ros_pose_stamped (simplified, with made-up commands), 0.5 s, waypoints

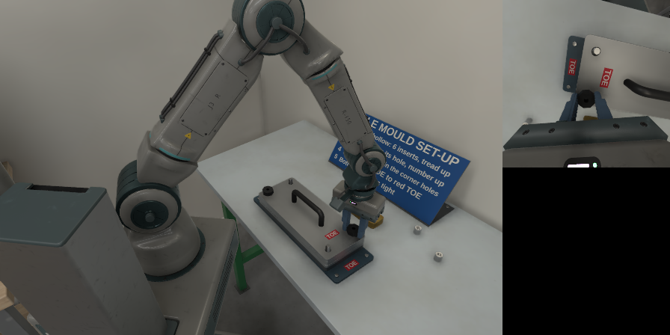R 233 -411 76, 0 0 -100, 52 86 0, 30. Base. Camera -366 -315 711, 78 20 -59, 18 -98 -9
pose: {position: {x: 0.2332, y: -0.4114, z: 0.0764}, orientation: {x: -0.269, y: -0.963, z: -0.001, w: 0.001}}
gripper: {position: 0.0303}
base: {forward: 0.0000, left: 0.0000, turn_left: 0.000}

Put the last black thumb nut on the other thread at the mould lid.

pose: {position: {x: 0.2332, y: -0.4122, z: 0.0762}, orientation: {x: -0.703, y: -0.711, z: -0.002, w: 0.000}}
gripper: {position: 0.0254}
base: {forward: -0.0001, left: 0.0000, turn_left: 0.000}
